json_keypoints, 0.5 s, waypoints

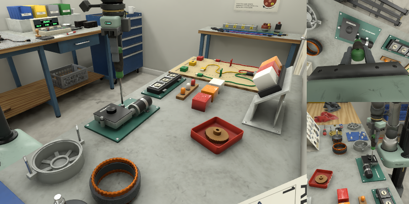R 328 416 230, 0 0 -100, -46 89 0, 31. Base. Camera 784 -43 415, -50 72 -48, 82 57 0
{"arm": {"points": [328.6, 415.7, 350.4, 340.1, 393.5, 230.2, 316.8, 438.9, 230.5]}, "base": [0.0, 0.0, 0.000]}

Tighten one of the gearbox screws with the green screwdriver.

{"arm": {"points": [331.1, 416.0, 350.5, 351.4, 417.0, 230.4, 309.8, 415.4, 230.6]}, "base": [0.1, -0.4, 0.000]}
